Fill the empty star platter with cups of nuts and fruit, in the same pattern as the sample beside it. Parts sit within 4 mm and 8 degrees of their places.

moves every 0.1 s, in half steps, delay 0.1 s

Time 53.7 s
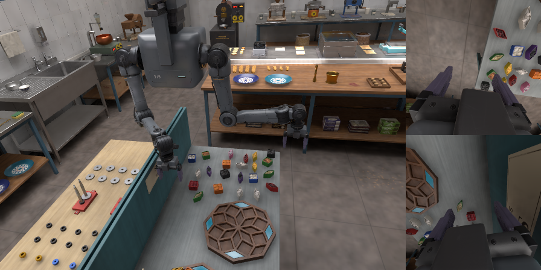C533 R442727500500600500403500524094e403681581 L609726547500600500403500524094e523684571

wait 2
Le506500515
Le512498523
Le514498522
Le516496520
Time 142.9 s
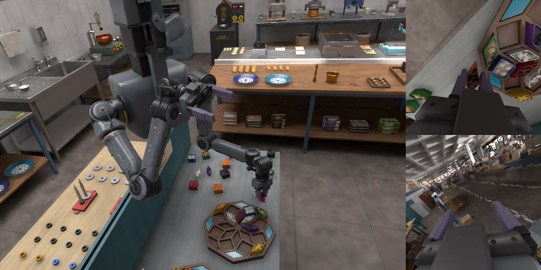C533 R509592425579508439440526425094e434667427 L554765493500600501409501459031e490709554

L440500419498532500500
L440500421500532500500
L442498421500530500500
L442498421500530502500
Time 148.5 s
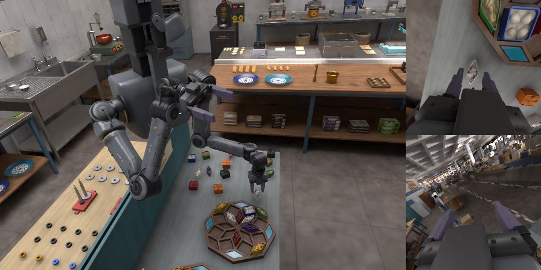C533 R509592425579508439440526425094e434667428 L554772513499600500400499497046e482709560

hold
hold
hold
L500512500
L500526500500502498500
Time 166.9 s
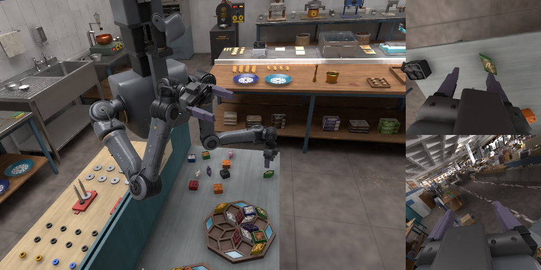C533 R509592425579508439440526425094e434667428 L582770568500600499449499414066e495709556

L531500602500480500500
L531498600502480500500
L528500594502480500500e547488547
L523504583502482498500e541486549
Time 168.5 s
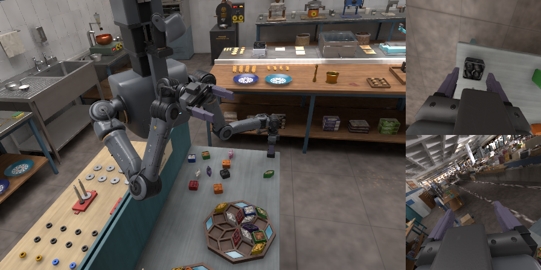C533 R509592425579508439440526425094e434667427 L593774605500600500474500404066e513705572

L500528500
L500522500
L502512500
L502504500
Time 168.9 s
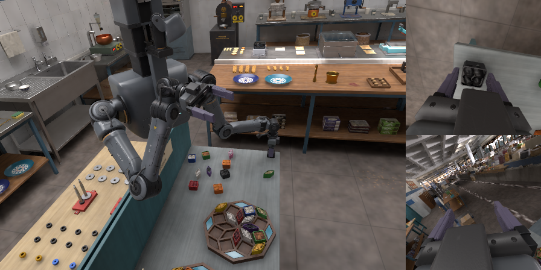C533 R509592425579508439440526425094e434667428 L593780605500600500474500404066e513704574

hold
L498500500500500500481
hold
hold
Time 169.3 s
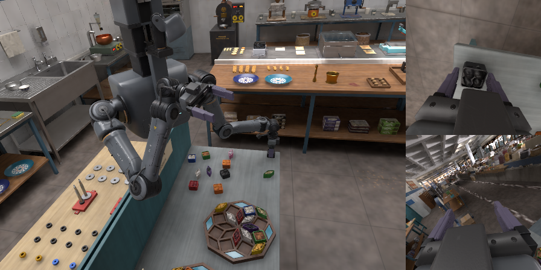C533 R509592425579508439440526425094e434667428 L594781605500600500474500404066e513704574

hold
hold
hold
hold
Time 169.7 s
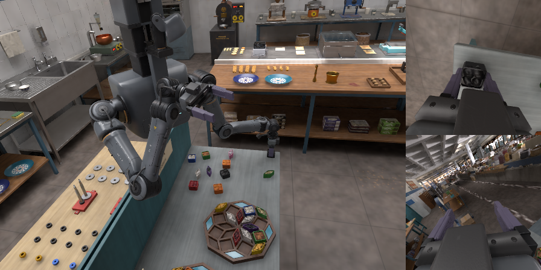C533 R509592425579508439440526425094e434667427 L593781605500600500474500404051e513704574

L500492498
L500482498500498500495
L497468488500496500500
L493454473500494500500
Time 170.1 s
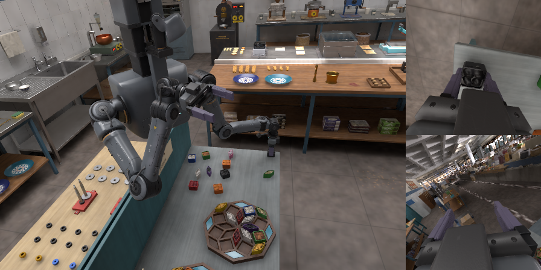C533 R509592425579508439440526425094e434667427 L593778604500600500475500403051e513705573

L484448446500488500500
L476450421500482500500
L470464406500478500500
L469478400500474502500
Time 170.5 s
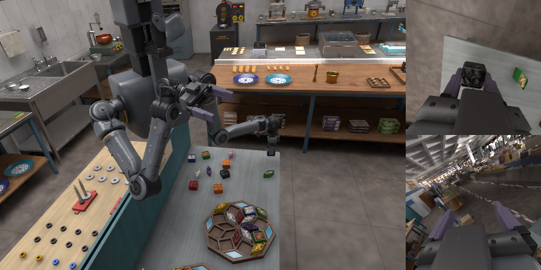C533 R509592425579508439439526425094e434667427 L589767591501600500486500401051e507708563

L467490398500474502500
L469498396500474500500
L469502396498474500500
L469500398498476500500
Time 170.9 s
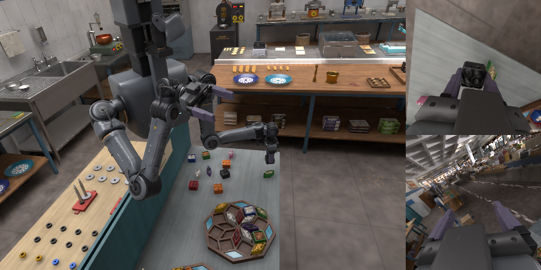C533 R509592425579508439439526425094e434667427 L582765568500600501506501400051e495709555

L469500398500476500500
L469500398500474500500
L469500398498474500500
L469500396498476500500
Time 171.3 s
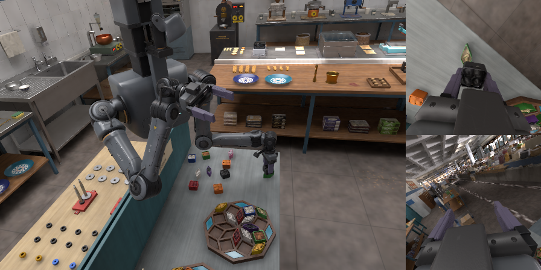C533 R509592425579508439440526425094e434667427 L575765545500600500525500403051e486709556

L469500398500476502500
L469500400500474502500
L469500398498474500500
L469500396498476500500
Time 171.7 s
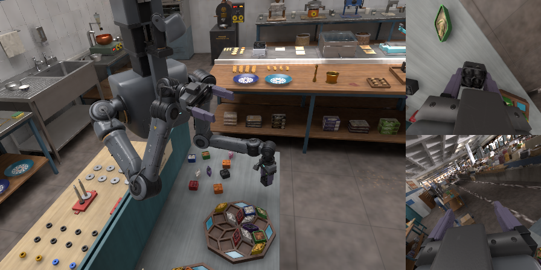C533 R509592425579508439440526425094e434667427 L568765522500600500544500410051e485709559

L469500396500476500500
L471498398500474500500
L469498398498474500500
L467500396498476500500
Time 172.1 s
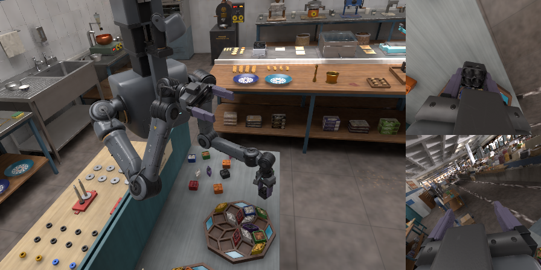C533 R509592425579508439439526425094e434667427 L561765499500600500560500420051e491709558

L469500396500476500500
L471498400500474500500
L472498406498476500500
L473502417498480500500
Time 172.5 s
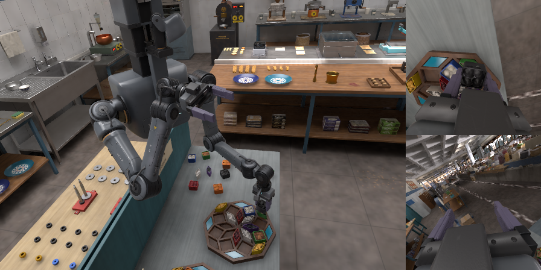C533 R509592425579508439439526425094e434667427 L554765477500600501575500433051e499709550

L480502440500486500500
L492502465500492500500
L497504488
L498504498
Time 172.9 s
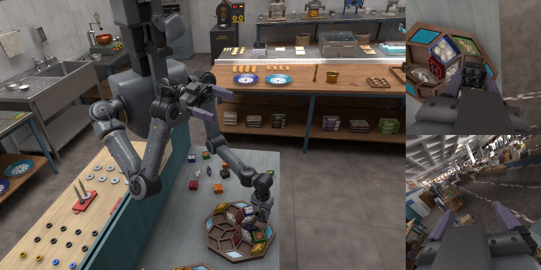C533 R509592425579508439440526425094e434667427 L550766465500600500581500441051e502707541

hold
hold
L496512500
L494526499
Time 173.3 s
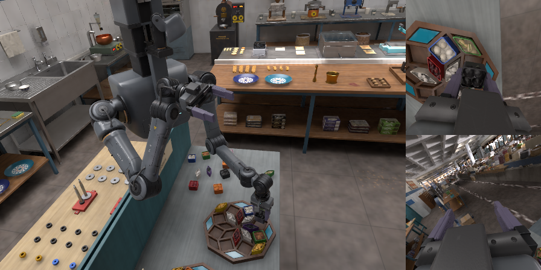C533 R509592425579508439440526425094e434667427 L550766465500600500581500441051e502707540

L494534499
L498536500
L500532500
L500524500498500500500
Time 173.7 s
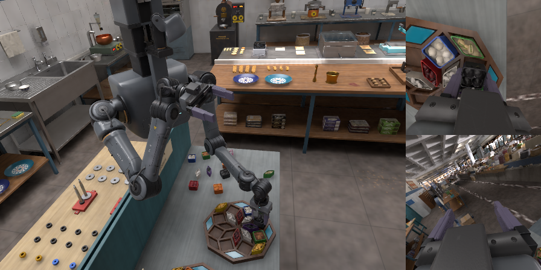C533 R509592425579508439440526425094e434667427 L549774465500600500581500441051e500707539

L500514500
L498510500500500500510
L498506498500500500505
L498500498
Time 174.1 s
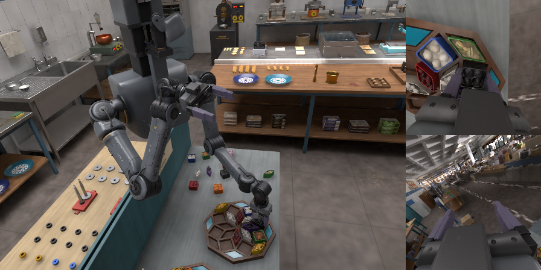C533 R509592425579508439440526425094e434667427 L549777465500600500581500441051e499707538

hold
hold
hold
hold
